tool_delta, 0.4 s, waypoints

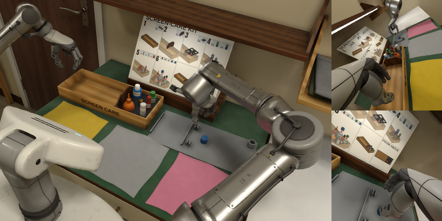R 191 687 769, 1 100 1, 62 -1 79, 46, tips 14 20 134, 26 81 135, 7 82 135, -11 44 71. L -349 610 948, 0 100 -1, -99 0 -12, 35, tips 14 -25 134, 25 -76 135, 7 -76 135, -11 -43 71. Base. Camera 800, 6 65 76, 100 -9 0

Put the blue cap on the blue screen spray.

R460498530501500490501t500500500i500500500m500500500r500500500 L500500500500500500501t500500500i500500500m500500500r500500500 B500500500
